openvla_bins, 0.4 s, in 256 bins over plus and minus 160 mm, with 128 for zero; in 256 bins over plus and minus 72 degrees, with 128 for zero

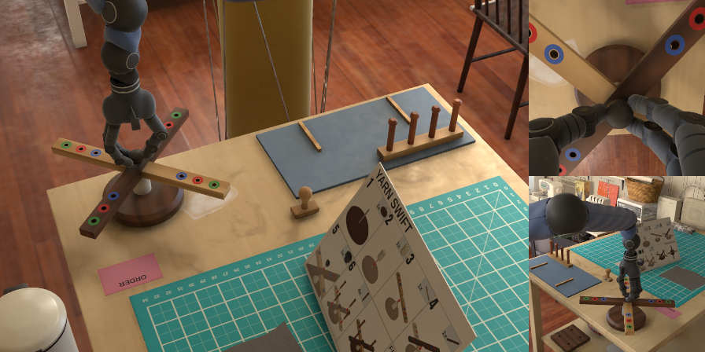R -285 -50 1693, 1 73 68, -96 19 -18, 23, tips 0 -23 176, 15 23 177, -15 22 178. Base. Camera 2163, -2 -73 -69

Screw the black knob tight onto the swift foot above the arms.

128 129 129 128 128 128 13 128 128 128 128 128 128 128 128 129 128 128 128
